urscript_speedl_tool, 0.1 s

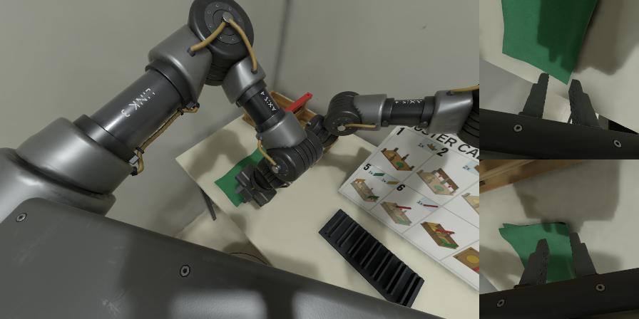R 162 552 386, -31 93 18, 61 34 -71, 28. L 9 538 237, -37 93 9, 67 33 -67, 28. Head 15 55. Camera 592, 0 82 58, 100 0 0

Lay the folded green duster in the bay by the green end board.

speedl(in_tool([-0.011, -0.004, -0.027, -0.05, -0.02, 0.11]), a=5) # right
rq_move(190) # right
speedl(in_tool([0.040, -0.032, 0.014, -0.21, -0.20, -0.66]), a=5) # left
rq_move(181) # left
set_head([0.00, 0.00])
